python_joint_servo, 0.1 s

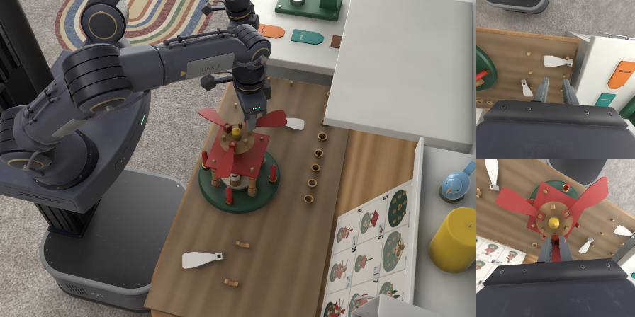R joints -16 46 24 80 -35 73 21, 487 9 230, 0 0 -100, -49 87 0, 14. L joints 20 16 4 117 -31 37 6, 402 323 155, 14 0 -99, 0 100 0, 27. Torso joints 452. Base. Camera 672 -711 1106, -17 56 -81, 97 25 -3
right.servo_j([-0.278, 0.804, 0.413, 1.398, -0.615, 1.271, 0.361])
right.gripper.move(0.014)
left.servo_j([0.344, 0.280, 0.075, 2.046, -0.539, 0.641, 0.109])
left.gripper.move(0.027)
torso.move(0.452)
base.move(0.000, 0.000, 0.000)

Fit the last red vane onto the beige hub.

right.servo_j([-0.273, 0.798, 0.413, 1.408, -0.615, 1.257, 0.365])
right.gripper.move(0.010)
